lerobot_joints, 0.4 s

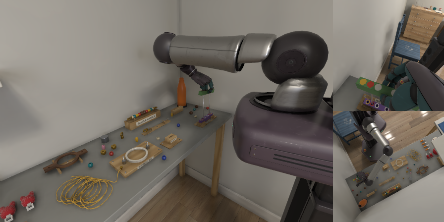R joints 8 85 -75 68 35 81 138, 367 -457 206, -10 -44 -89, -97 25 -1, 15, tips 16 31 124, 24 61 125, 6 61 125, -10 43 56, -22 41 51. Torso joints 810. Base. Camera 132 458 468, 46 -80 -39, -88 -48 -5
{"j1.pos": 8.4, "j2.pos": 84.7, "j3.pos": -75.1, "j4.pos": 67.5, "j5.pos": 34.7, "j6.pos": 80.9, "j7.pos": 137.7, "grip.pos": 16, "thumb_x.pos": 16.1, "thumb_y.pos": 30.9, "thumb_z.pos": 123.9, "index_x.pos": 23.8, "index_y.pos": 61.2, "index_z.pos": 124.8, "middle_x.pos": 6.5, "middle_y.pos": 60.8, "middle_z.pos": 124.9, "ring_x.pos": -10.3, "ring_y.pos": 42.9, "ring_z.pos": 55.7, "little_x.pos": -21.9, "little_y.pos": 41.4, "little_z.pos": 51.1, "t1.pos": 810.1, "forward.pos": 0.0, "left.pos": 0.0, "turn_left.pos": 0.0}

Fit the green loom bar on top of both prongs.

{"j1.pos": 8.9, "j2.pos": 84.7, "j3.pos": -75.0, "j4.pos": 67.5, "j5.pos": 34.6, "j6.pos": 80.5, "j7.pos": 137.5, "grip.pos": 0, "thumb_x.pos": 17.1, "thumb_y.pos": 46.9, "thumb_z.pos": 119.0, "index_x.pos": 22.6, "index_y.pos": 53.5, "index_z.pos": 122.3, "middle_x.pos": 5.8, "middle_y.pos": 53.7, "middle_z.pos": 122.0, "ring_x.pos": -10.4, "ring_y.pos": 43.2, "ring_z.pos": 55.3, "little_x.pos": -21.2, "little_y.pos": 40.6, "little_z.pos": 51.8, "t1.pos": 810.1, "forward.pos": 0.0, "left.pos": 0.2, "turn_left.pos": 0.0}
